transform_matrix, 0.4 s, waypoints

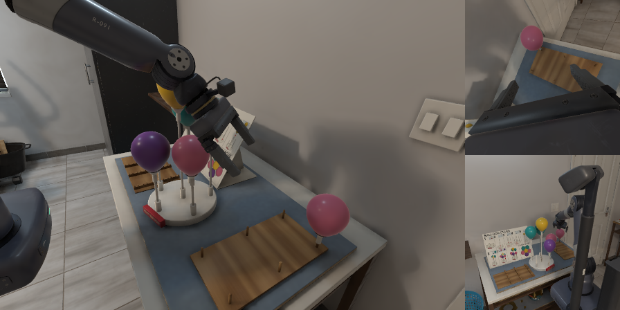R 586 -192 1124, 51 -40 -76, -76 -62 -19, 110. Base. Camera 321 -548 1340, 50 74 -45, 84 -54 5
matrix: 0.399 -0.761 0.511 0.586 -0.677 -0.620 -0.396 -0.192 0.619 -0.188 -0.763 1.124; gripper: 0.110
base: 0.000 0.000 0.000

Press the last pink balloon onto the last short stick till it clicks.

matrix: 0.487 -0.764 0.423 0.710 -0.597 -0.645 -0.477 -0.268 0.637 -0.020 -0.770 1.059
